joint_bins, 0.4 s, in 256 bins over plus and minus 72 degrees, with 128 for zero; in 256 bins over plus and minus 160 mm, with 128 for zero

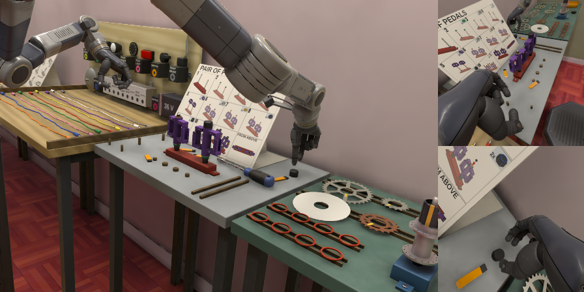R joints 37 54 -74 44 68 -39 -23, 651 -260 57, 0 0 -100, 93 38 0, 34, tips 15 22 124, 24 72 125, 6 71 125, -10 41 66, -22 39 60. L joints 78 29 -56 93 72 -105 -37, 369 263 180, -32 -34 -88, -72 69 0, 14, tips 18 -27 106, 17 -67 108, 6 -44 74, -10 -40 66, -21 -39 60. Torso joints 693. Base. Camera -260 -757 390, 72 63 -30, 68 -73 9

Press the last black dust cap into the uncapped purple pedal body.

123 125 131 118 132 133 119 91 128 128 128 128 128 128 128 128 128 128 128 128 128 128 128 128 128 128 128 128 128 128 36 128 128 128 128 128 128 128 128 128 128 128 128 128 128 128 128 128 128 128
